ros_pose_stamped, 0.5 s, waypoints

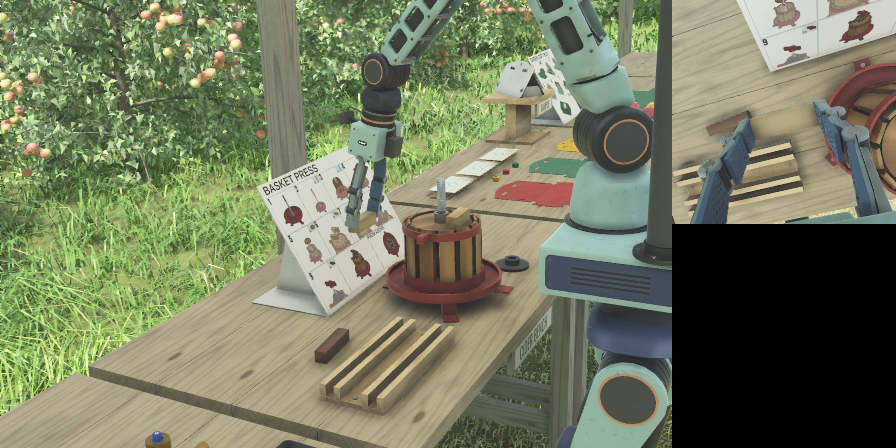R 489 26 1029, 22 0 -98, -2 -100 -1, 69. Base. Camera -276 1368 1509, 50 -81 -31, -86 -51 -6
pose: {position: {x: 0.4891, y: 0.0262, z: 1.0288}, orientation: {x: -0.994, y: 0.010, z: -0.110, w: 0.003}}
gripper: {position: 0.0686}
base: {forward: 0.0000, left: 0.0000, turn_left: 0.000}

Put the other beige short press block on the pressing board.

pose: {position: {x: 0.4442, y: -0.1187, z: 1.0290}, orientation: {x: -0.994, y: 0.001, z: -0.107, w: 0.000}}
gripper: {position: 0.0595}
base: {forward: 0.0000, left: -0.0001, turn_left: 0.000}
